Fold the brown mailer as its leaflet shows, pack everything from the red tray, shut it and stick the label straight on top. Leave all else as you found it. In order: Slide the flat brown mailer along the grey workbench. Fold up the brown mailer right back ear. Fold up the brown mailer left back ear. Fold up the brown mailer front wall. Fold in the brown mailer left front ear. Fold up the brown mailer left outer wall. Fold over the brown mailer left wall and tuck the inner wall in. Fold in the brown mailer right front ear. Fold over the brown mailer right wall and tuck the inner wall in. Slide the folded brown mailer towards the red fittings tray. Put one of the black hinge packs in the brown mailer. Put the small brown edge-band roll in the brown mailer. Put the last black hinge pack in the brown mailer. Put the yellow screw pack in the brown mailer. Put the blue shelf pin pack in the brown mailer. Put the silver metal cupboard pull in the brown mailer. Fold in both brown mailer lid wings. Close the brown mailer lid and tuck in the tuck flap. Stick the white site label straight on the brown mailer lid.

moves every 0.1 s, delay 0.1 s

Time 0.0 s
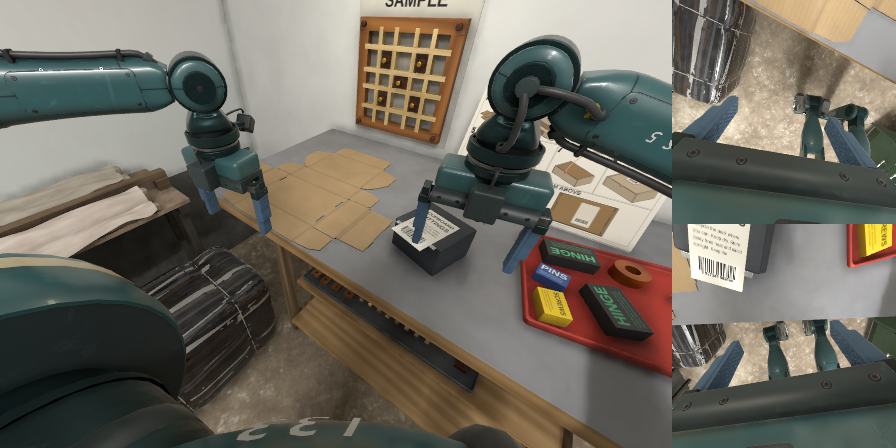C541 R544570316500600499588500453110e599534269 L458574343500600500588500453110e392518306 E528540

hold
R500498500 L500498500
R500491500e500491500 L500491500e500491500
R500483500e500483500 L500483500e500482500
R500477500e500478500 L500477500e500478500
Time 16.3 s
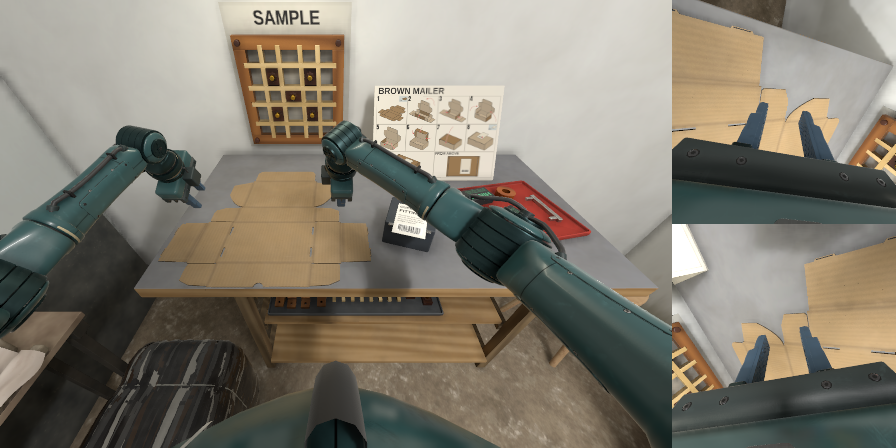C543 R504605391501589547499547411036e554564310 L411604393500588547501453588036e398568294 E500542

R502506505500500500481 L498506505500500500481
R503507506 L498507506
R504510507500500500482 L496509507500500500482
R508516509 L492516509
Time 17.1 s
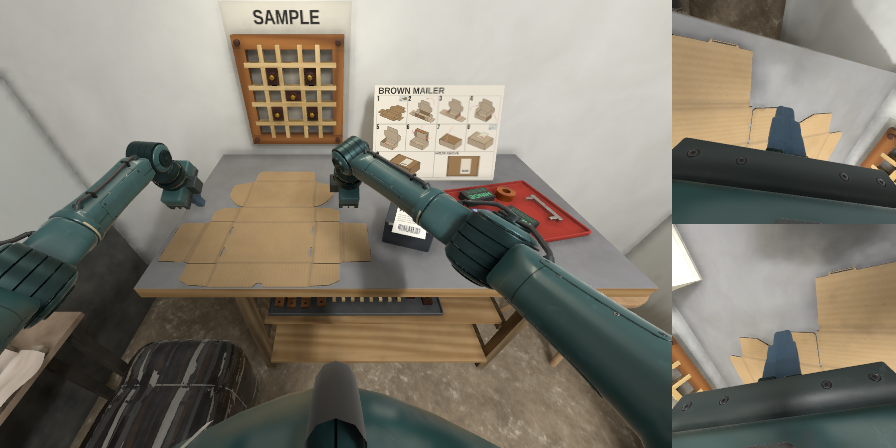C543 R508614397501589546499546411000e550565309 L406614399500589546500454589000e404569298 E500542

L500500499
R500503500 L500503500
R499512500 L499512500
R497521499 L498521500500501500500
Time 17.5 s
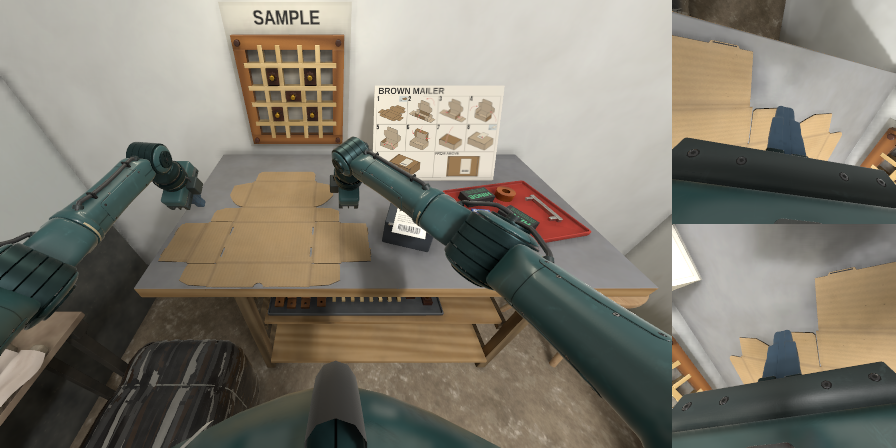C543 R508615397501588547499547412000e550565309 L406615399500588547500453588000e404569298 E500542

R498523499 L497523500
R499519500 L499519500
R500515499 L500515499
R500511498 L500511499
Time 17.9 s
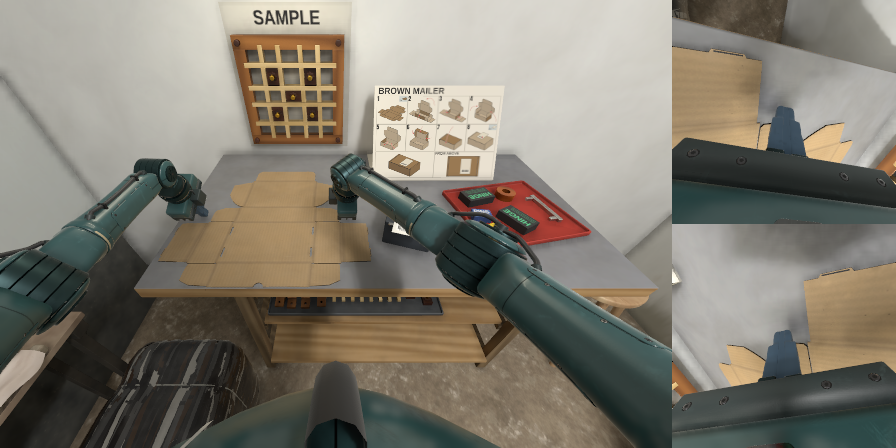C543 R507624396501589546499546411000e547568308 L405624399501589546501454589000e406572298 E500542

R500506499 L500506499
hold
hold
hold
R500502501
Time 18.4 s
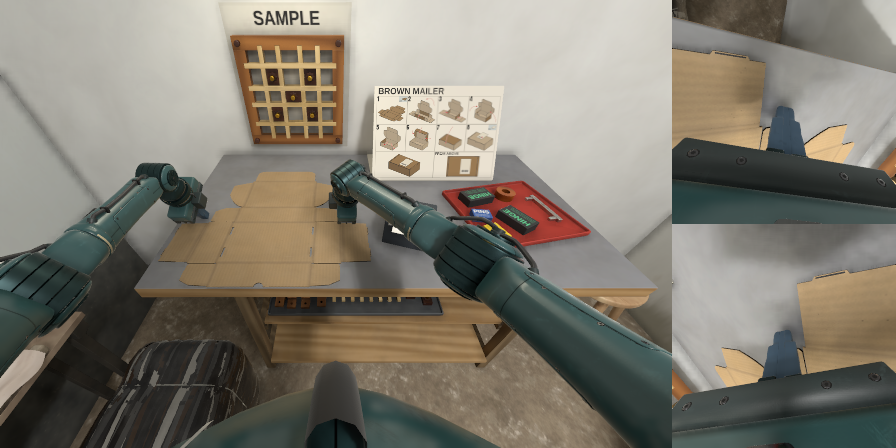C543 R507626396501588547499547412000e547570308 L405625399501588547501453588000e407573298 E500542

R500504501
hold
hold
R500502492 L500503492
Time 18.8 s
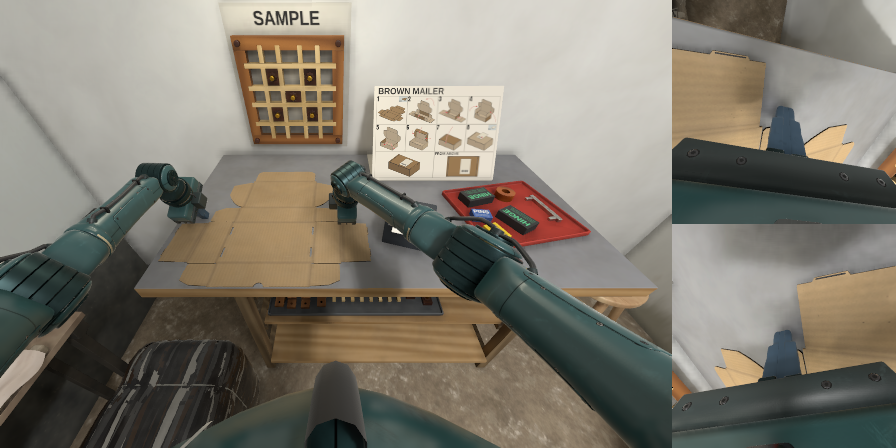C543 R507627396501588547499547412000e546570308 L405625399501588547501453588000e407573298 E500542

R499501483 L500502483
R499501475e527515495 L499501473
R498502470e527513495 L497501468
R497503467 L495502465
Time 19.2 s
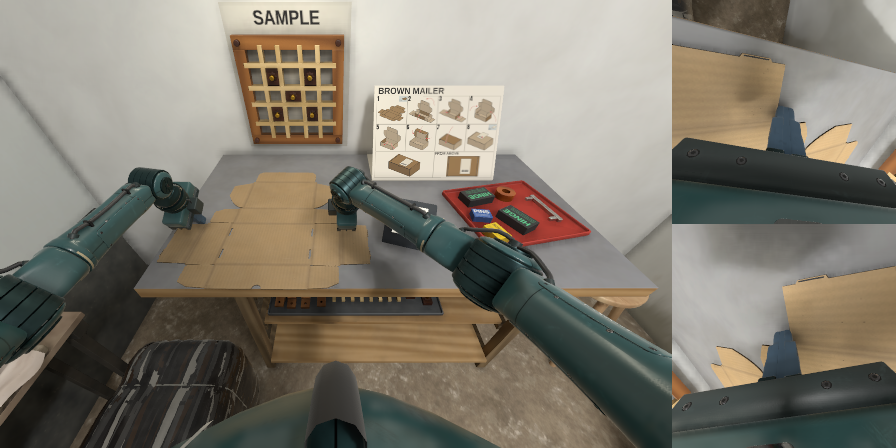C543 R507626388501588547499547412000e554574306 L405625391500588548501452588000e400576292 E500542

R495504465 L494504464e472502469
R494505465 L494505464
R494506466 L494505465
R496506471 L496505470
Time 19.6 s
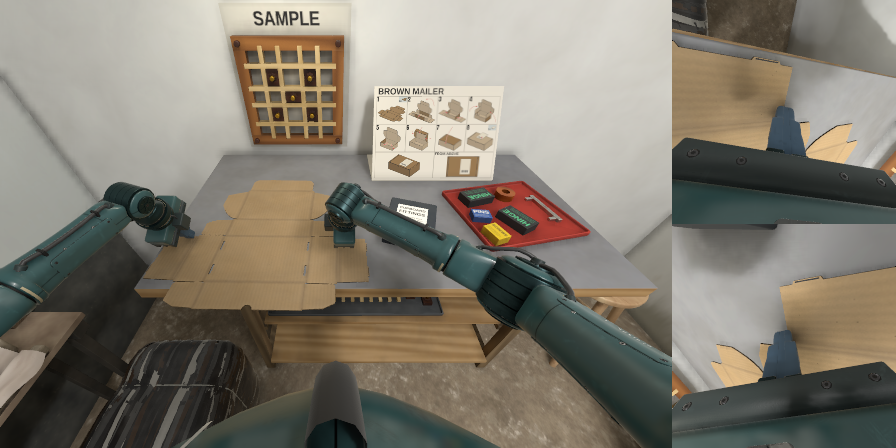C543 R505626374500588548499548412000e563580303 L403625377500588548501452588000e388577279 E500542

R498507477 L498506476
R500507486 L500505486
L500505493
hold
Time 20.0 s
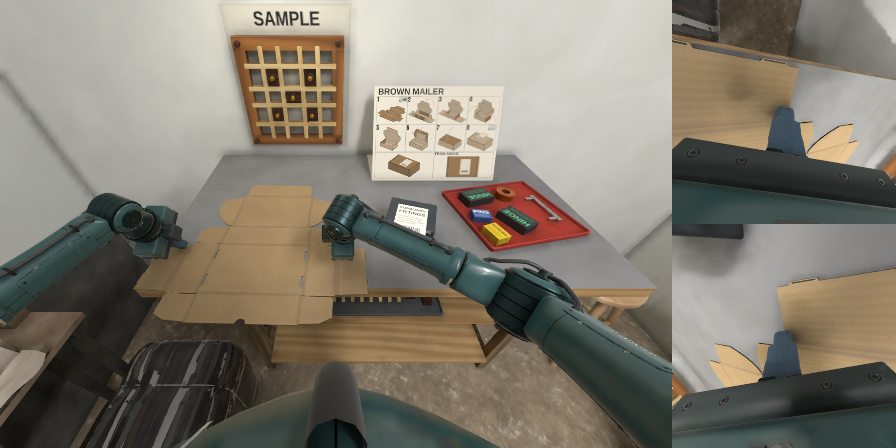C543 R504626367500588548499548412000e567584301 L402625369500588548501452588000e382577271 E500542

R500506498
hold
R500506497 L500505494
R500506496 L500505490
R500506495 L499505487
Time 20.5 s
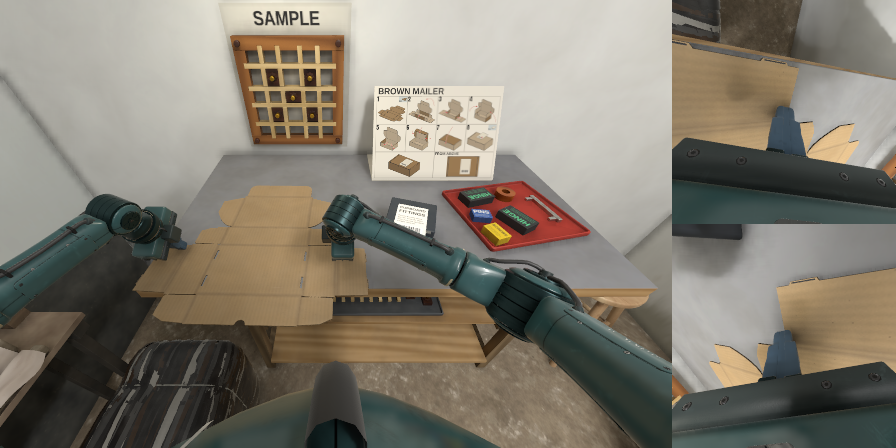C543 R504626366500588548499548412000e567584300 L402625368501588548501452588000e382577270 E500542

R500506495 L499505488
L499505492
hold
hold
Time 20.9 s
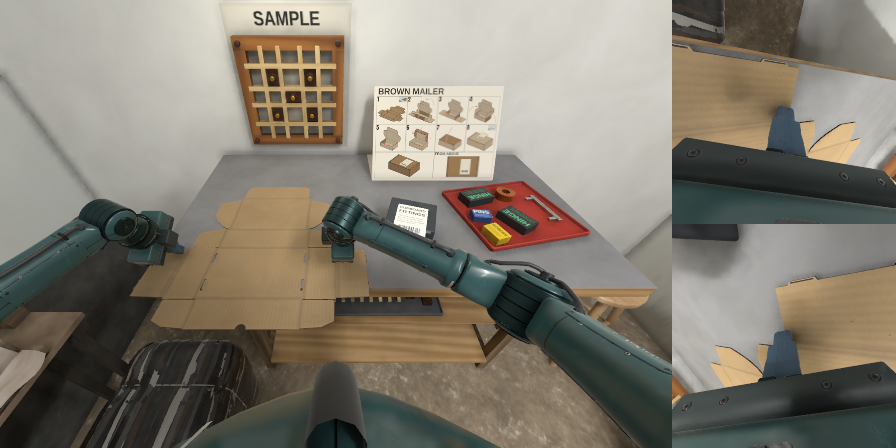C543 R504626365500588548499548412000e567584300 L402625365501588548501452588000e379576267 E500542

R500499504 L501489508499501501500
R499492509 L503476517499503503511
R499487512499500502500e498489507 L507475512501509506500
R500486510498500505500 L512486498502514509525
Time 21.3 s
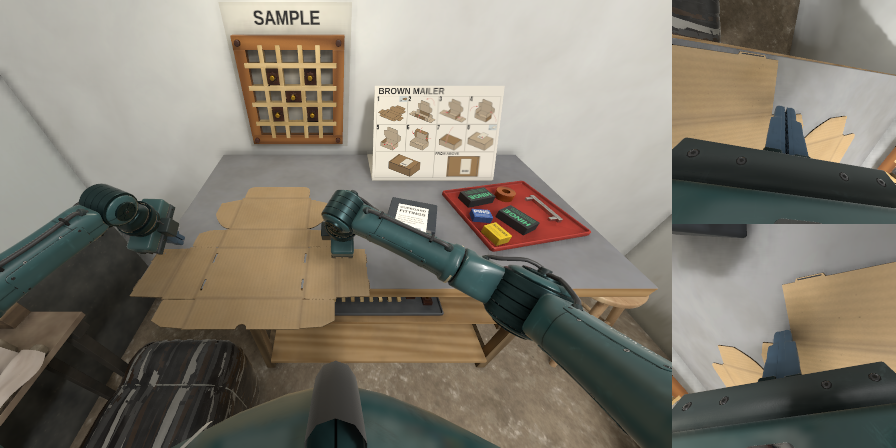C543 R503624367500589546499546411000e566583301 L403618369500588547506453588006e381575270 E500542

R500489507496499507500 L516493486503520514500
R500493504496498508500 L521497480503524517523
R500496503496499508500 L523498478504526518500e490491488
R500497502496499508500 L523498478504526518522e490490489
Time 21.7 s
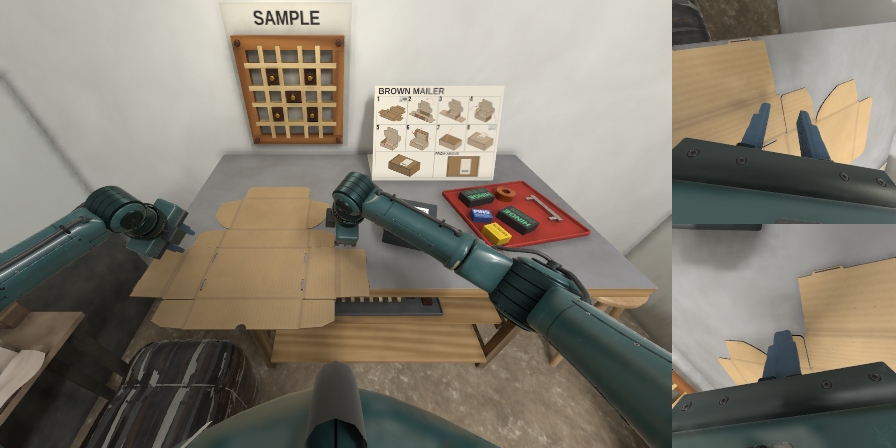C543 R504620370490590542496542409000e568580302 L411615362496585552543454578040e379573268 E500542

R500496502495498509500 L522498478504526517500
R500496502494498510500 L523498479503526517521
R500495502494498512500 L523498479503526518500
R500495502494498513500 L524498478504526518522
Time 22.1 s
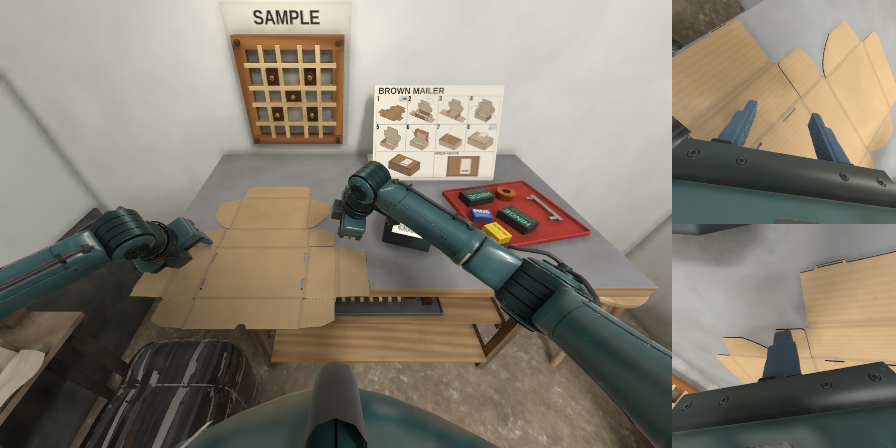C543 R504618371476591534493533406000e570580302 L421614353496581559580468550070e375569263 E500542

R501495502493498513500 L524497478504526517500
R501495502493497513500 L524498478504525517519
R500496502494498511500 L527503477504523516500
R500497502495499509500 L530509475503520514500
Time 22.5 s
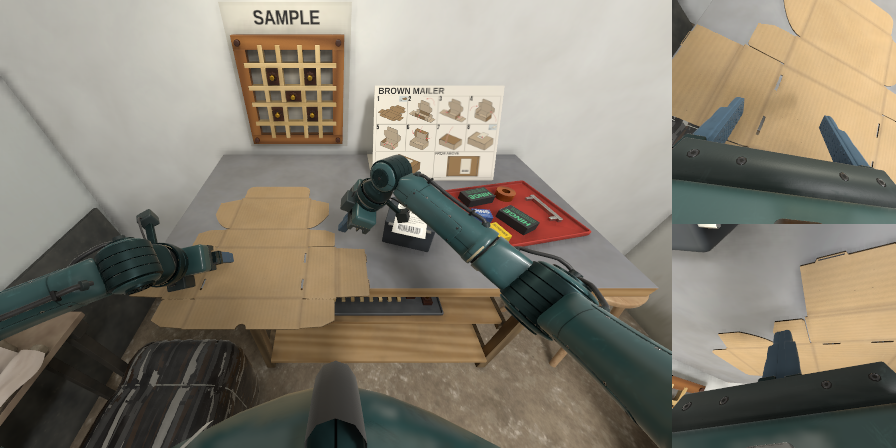C543 R504616372458587524491522403000e572581301 L431613343499576565599490513100e373567260 E500542

R500497501496498508500 L527517479501512508500
R501498501496498508500 L522523485
R501502501497499507500 L512522492500500500500
R500506501497499506500 L504516497
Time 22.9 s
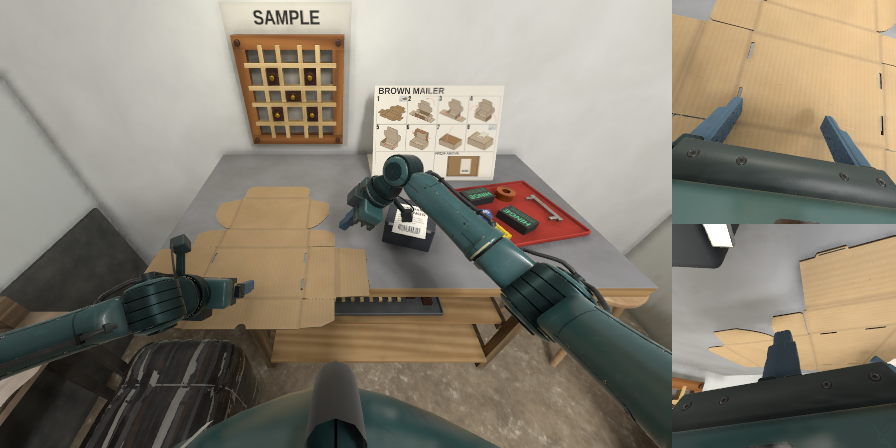C543 R504615372447583517491514401000e572582300 L442621334501575567600500498100e376573261 E500542

R500509501 L500512499
R500510500 L500509500
hold
hold
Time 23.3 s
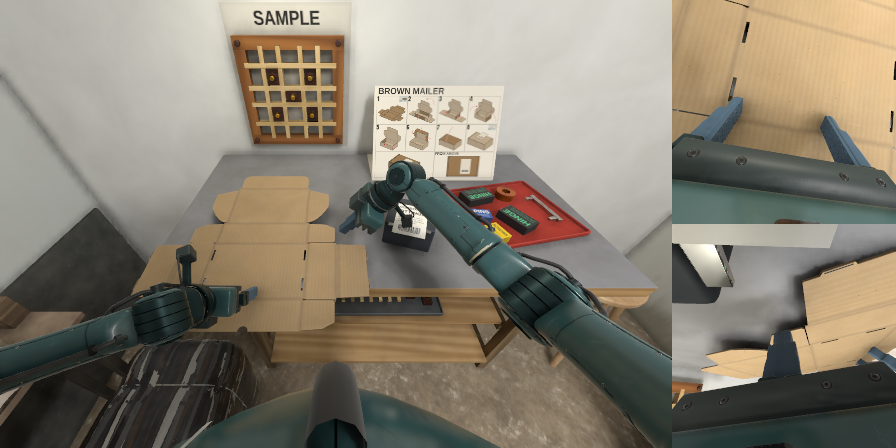C543 R504618372443581515491512401000e572583300 L442625334501574567600500498100e377576260 E500542

L500503500
hold
R500501501
R500502501
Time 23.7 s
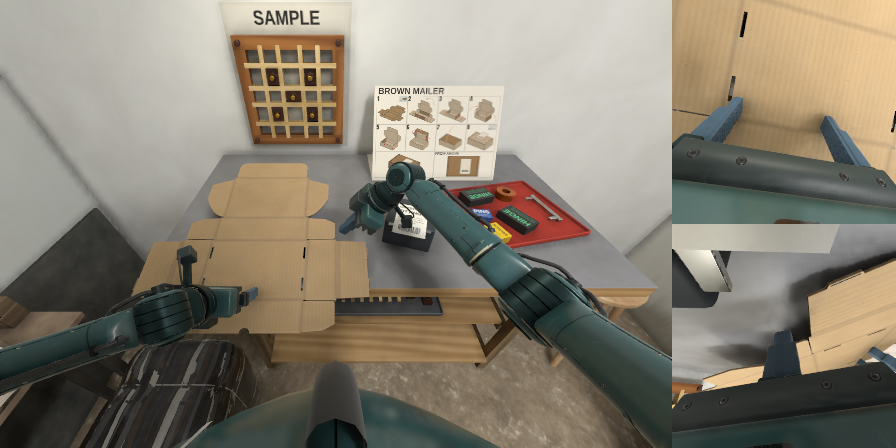C543 R504618372443581515491512401000e572584299 L442625334501574567600500498100e377576260 E500542

R498508502
R496514503
R491514502
R487511501
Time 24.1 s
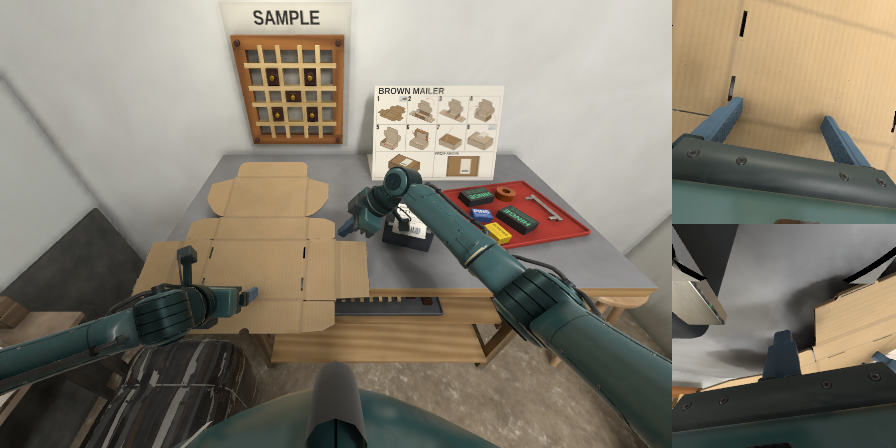C543 R503622373443581515491512401000e570584299 L442625334501574567600500499100e377576260 E500542

R485509501
R485508500e490498503 L500502500
R491505500 L501498499
L501493499
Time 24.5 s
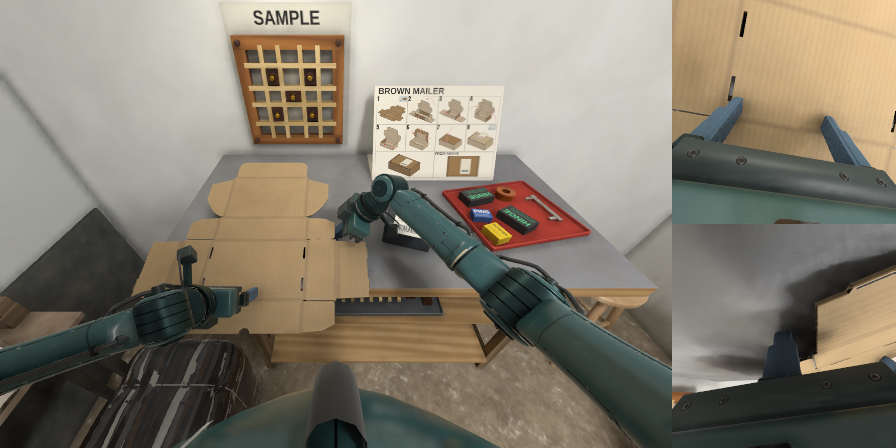C543 R497626373443581515491512401000e565584300 L442625334501574567600500499100e377576260 E500542

R499501500 L501483505
L499478512499499500500e500492511
L496482523497499500500e502492516
L491490532496500500500
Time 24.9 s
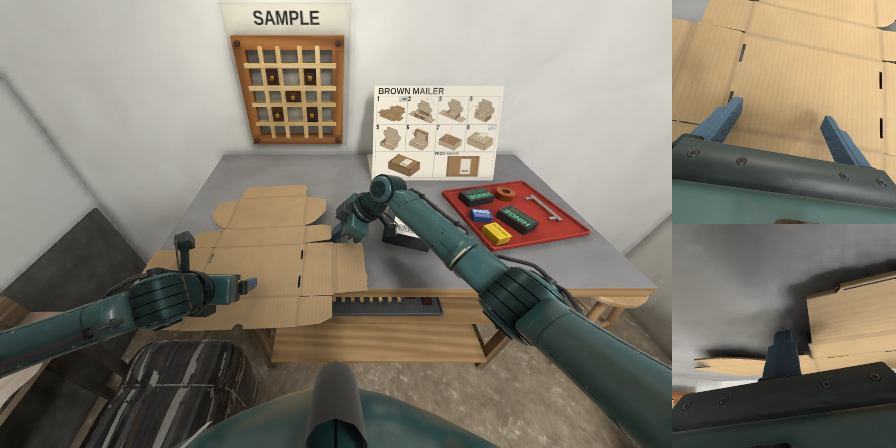C543 R496626373443581515491512401000e565584300 L442618338500575566600500499100e377574263 E500542

L491500531496500500500
L493509524496500500500
L496515514
L498517504
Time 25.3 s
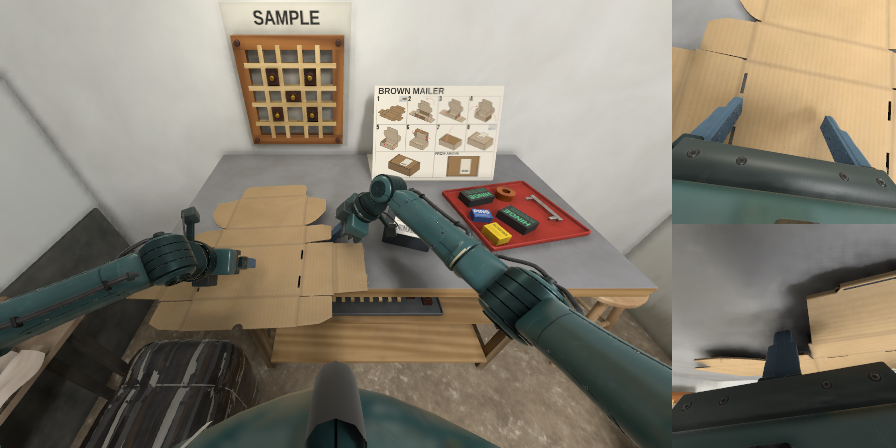C543 R496626373443581515491512401000e565584300 L439619350500579562600500499100e380574269 E500542

L499517499
L500514499
hold
L500507500
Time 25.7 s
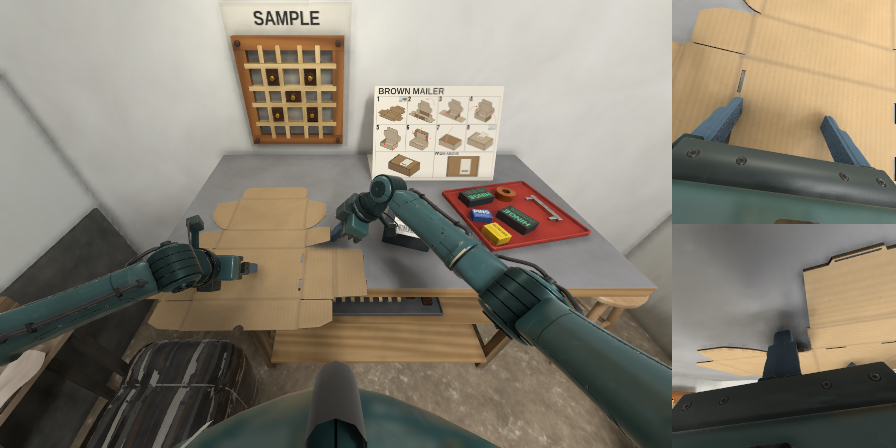C543 R496626374443581515491512401000e565584301 L439624350501578562600500499099e381576269 E500542

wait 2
R489491502500499502500
R479481503500499503500
R473478505501499505500 L500508500
R472482506501500506500
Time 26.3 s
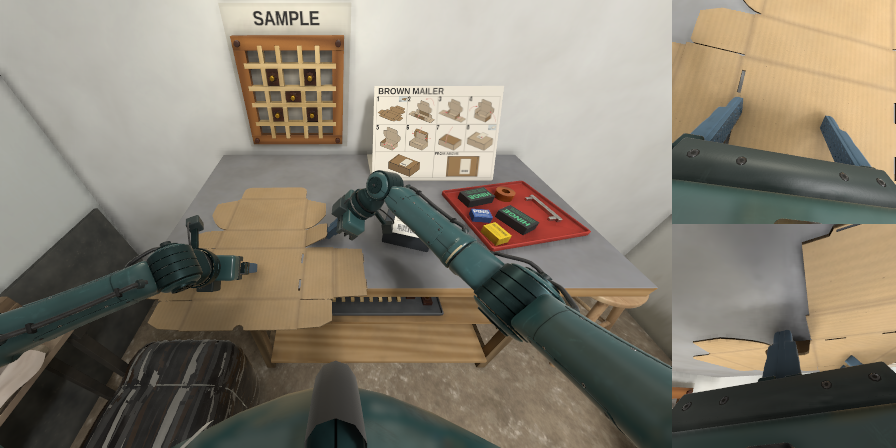C543 R492622374441580515491512401000e562583302 L439624350501578562600500499099e380576269 E500542

R470490506
R468497505500500499500
R469506502499500495500 L500509500
R471511502499500493500
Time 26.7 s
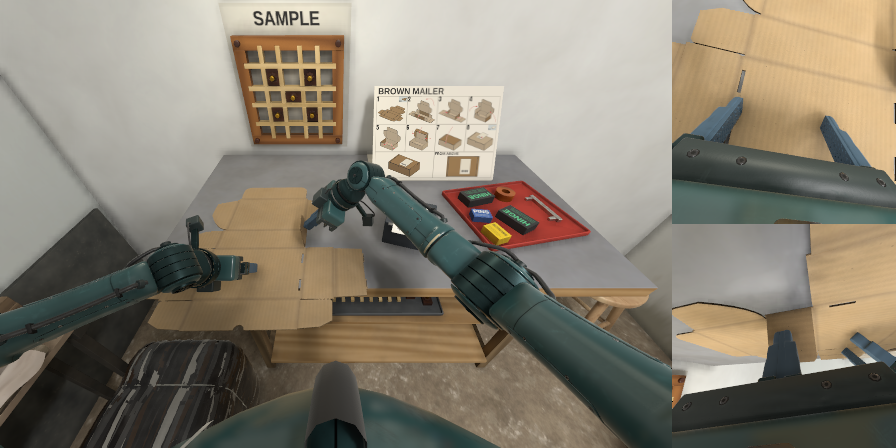C543 R480618376438577515491512401000e553578304 L439624350501578563600500499099e381576269 E500542

R473512501499499494500
R475509501499499495500
R485506501500500497500
R497501501
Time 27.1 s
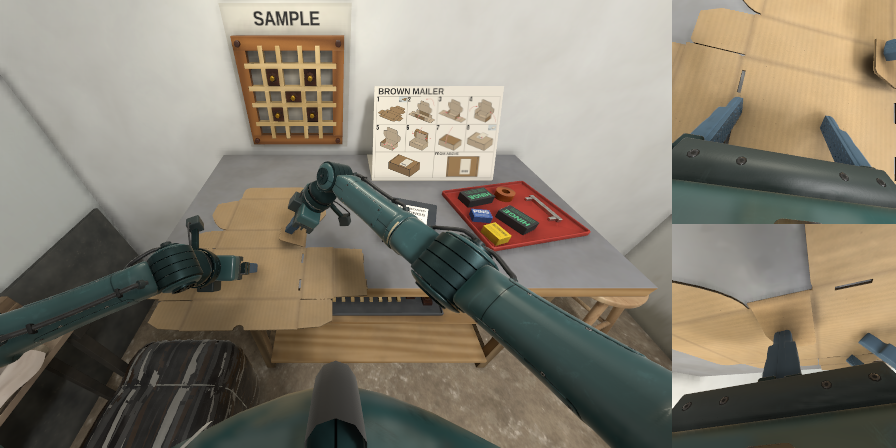C543 R468622376445583513493511401000e536570305 L439624350501578563600500499099e381576269 E500542

R517495502501501504500
R533490502501501507500
R542488500501501508500e553525497
R539486499501499507510e547516495
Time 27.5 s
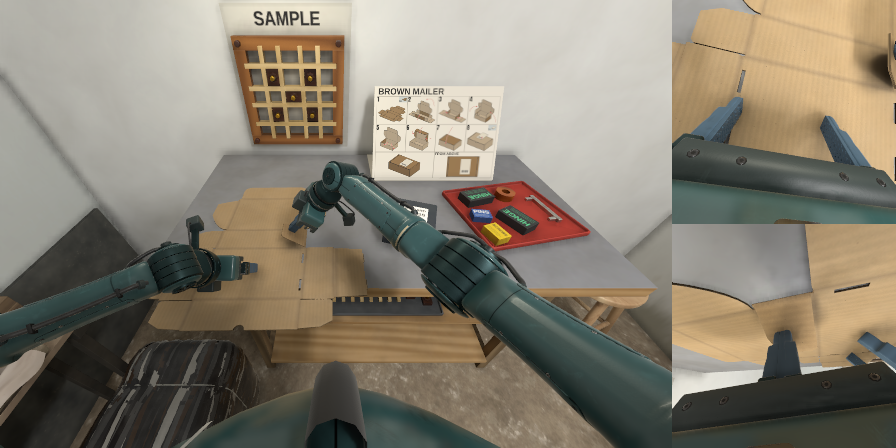C543 R473619376442580515492513401000e545575305 L439624350501578563600500499099e381576269 E500542

R530485498504490500506
R520482498508481492508
R510481498512473486500
R505483498514469484509
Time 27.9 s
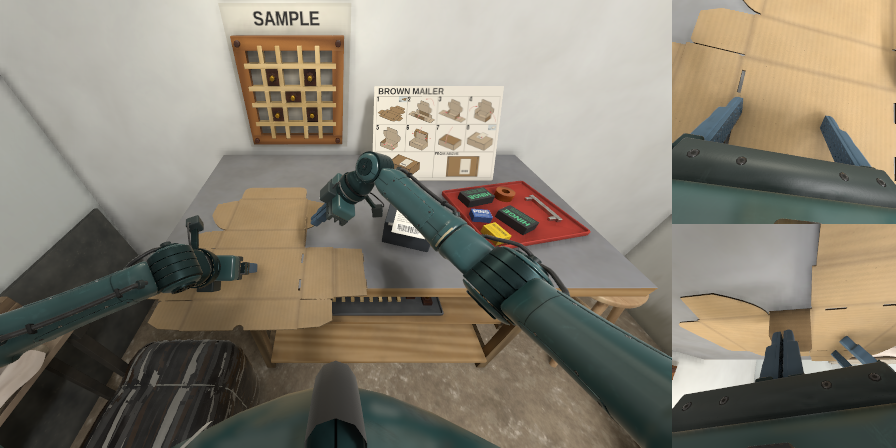C543 R487612375440579513505520402003e559577305 L439624350501578563600500499099e380576269 E500542

R502484499515467484500
R501488500515467485508
R498493501515467485500
R497497501516467484510
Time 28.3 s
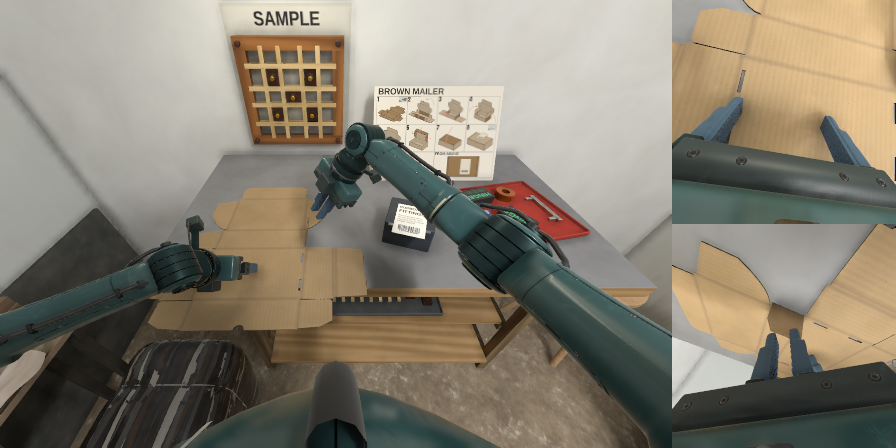C543 R488605374456589506556533424020e554566310 L439624350501578563600500499099e381576269 E500542

R494501501516467484500
R492504502515467484512
R491505503515467484500
R491505503514470486500
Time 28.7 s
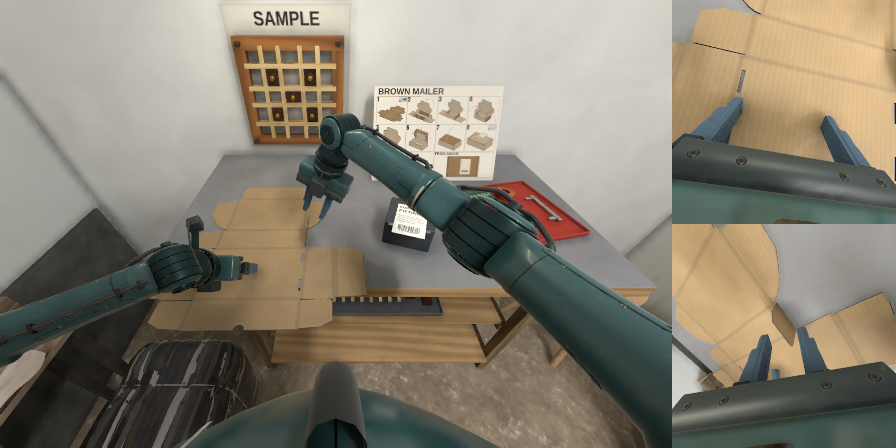C543 R486605375474596510591528469038e547560311 L439624350501578563600500499099e381576269 E500542

R494504503509481491500e495494500
R498502502
hold
hold
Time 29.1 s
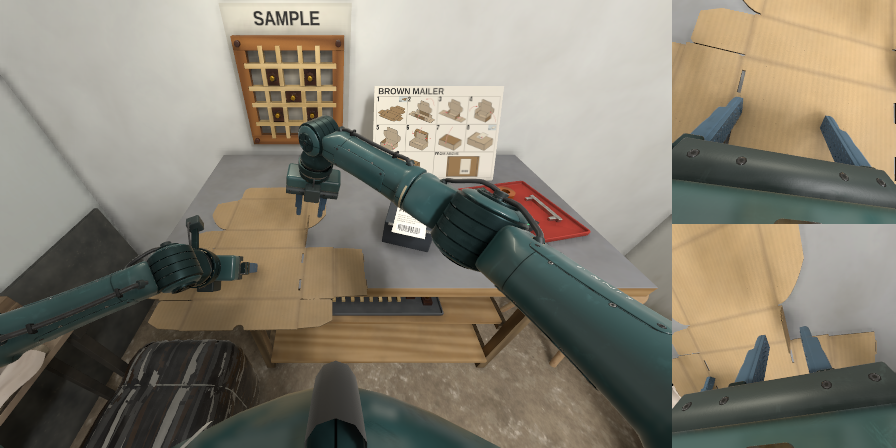C543 R484606375484597518599516501040e544557311 L439624350501578563600500499099e381576269 E500542

hold
hold
R500502501
R500502502
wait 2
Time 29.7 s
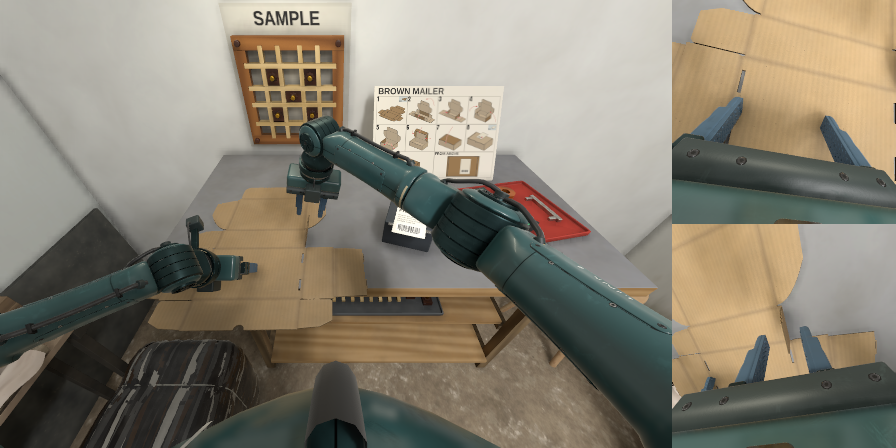C543 R484606375483597518599517500040e544557311 L439624350501578563600500499099e381576269 E500542

hold
R497512503500500501497
R495523504
R495528505
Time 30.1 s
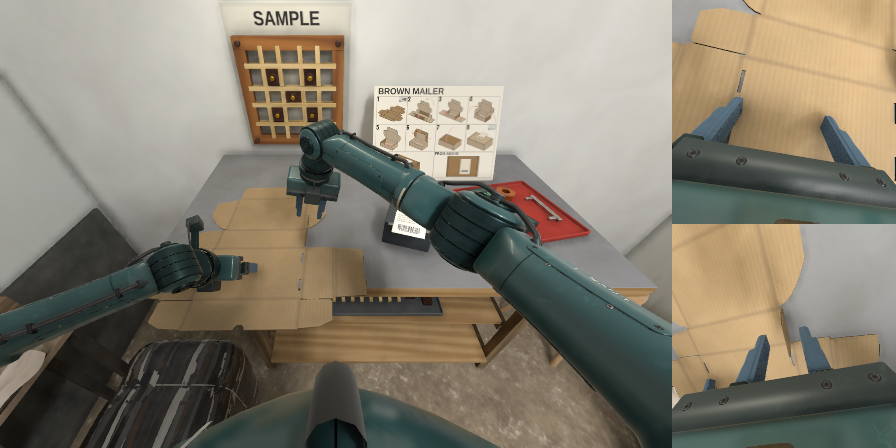C543 R483609376482597518598518500037e543558311 L439624350501578563600500499099e381576269 E500542

R496525505500500500497
R497516504
R499506502500500500497
hold
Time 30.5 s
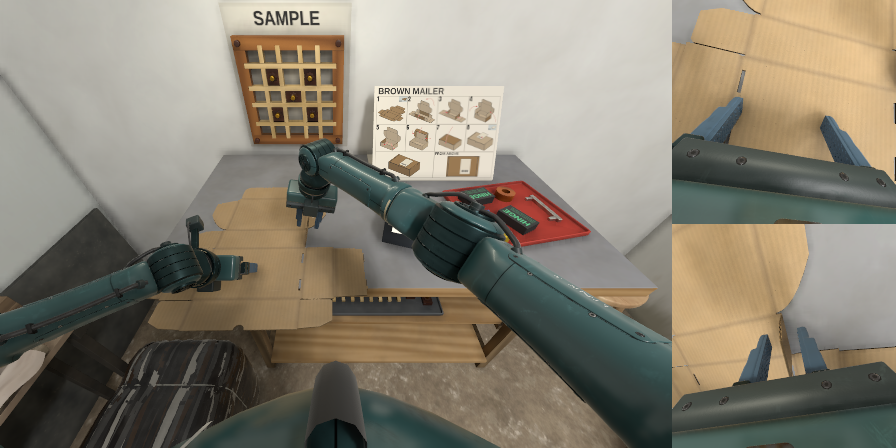C543 R482618377482597517598518500031e538561309 L439624350501578563600500499099e381576269 E500542

R501501501500500500497
hold
R500501501500500500497
hold
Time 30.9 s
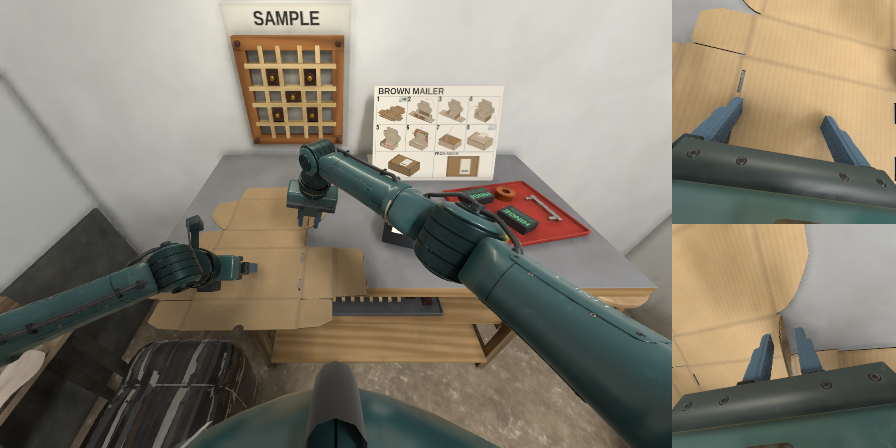C543 R482617377482597518598518501025e538561309 L439624350501578563600500499099e381576269 E500542

R500501501500500500497
hold
R499501501500500500497
hold
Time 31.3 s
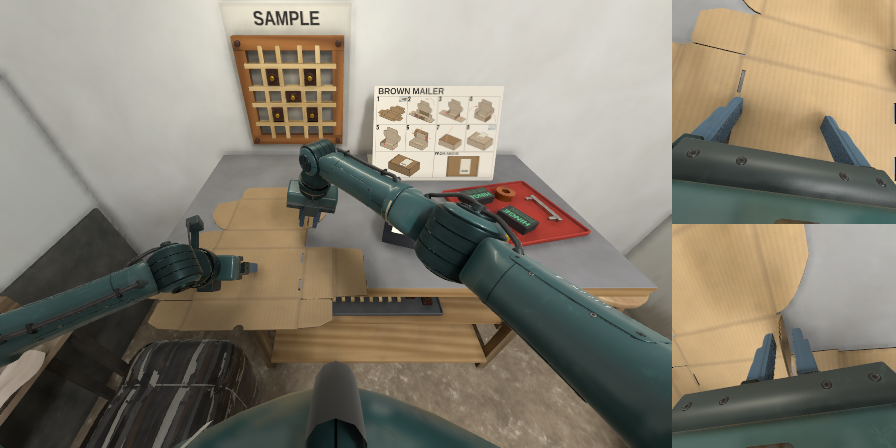C543 R482617377482597518598518501019e538561309 L439624350501578563600500499099e381576269 E500542

R500501501499500500497
R500501501
R499501501500500500497
hold
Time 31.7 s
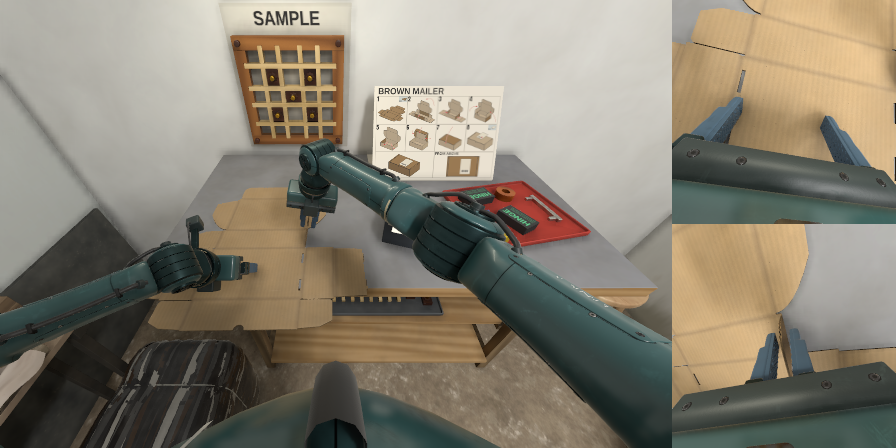C543 R482617377482597517598518501013e538561309 L439624350501578563600500499099e381576269 E500542

R500501501500500500497
R500501501
R500501501500500500497
hold
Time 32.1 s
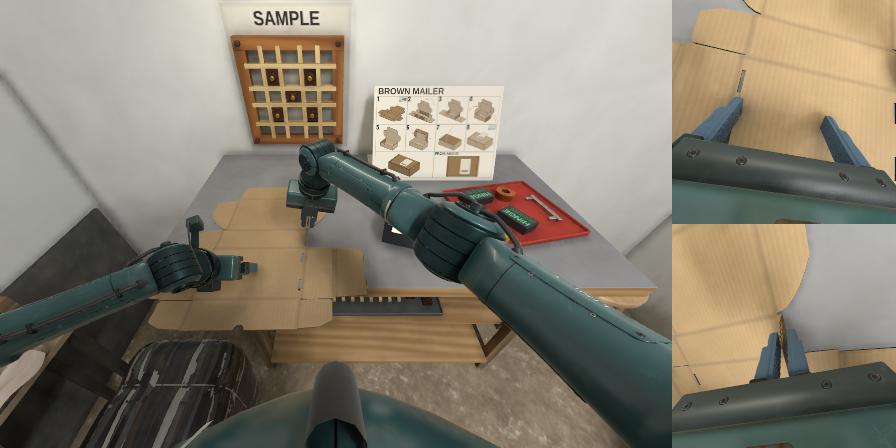C543 R482617377482597518598518501006e538561309 L439624350501578563600500499099e381576269 E500542

R500502501500500500497
hold
R500501499
R499497492500497499500
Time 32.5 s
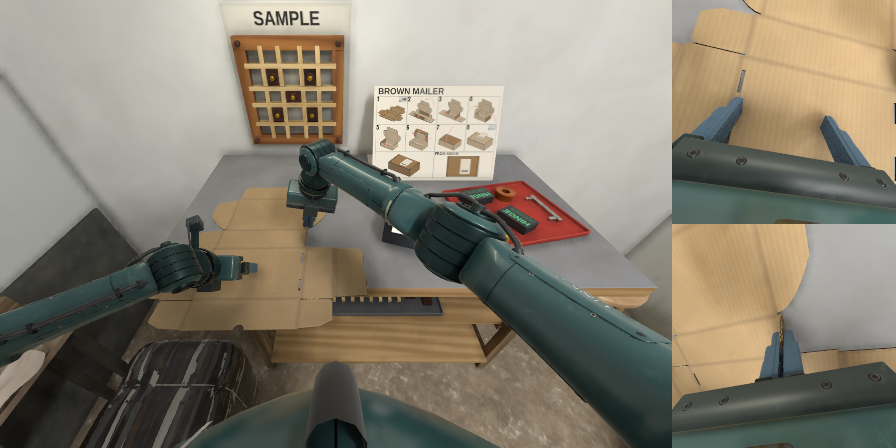C543 R482617377482597518598518501002e538561309 L439624350501578563600500499099e381576269 E500542

R499493484500494498500
R498491478499492498507
R497492473497490498500
R496495472497491497507
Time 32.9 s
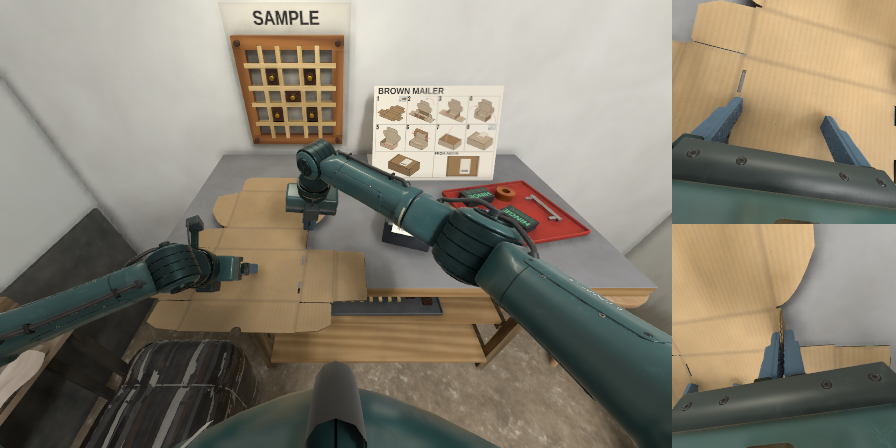C543 R483615371484597519599515507004e545564309 L439624350502578562600500498100e380576268 E500542

R496500473498492496500 L498510501
R496506474499493496507
R497510475498494496500
R497509483
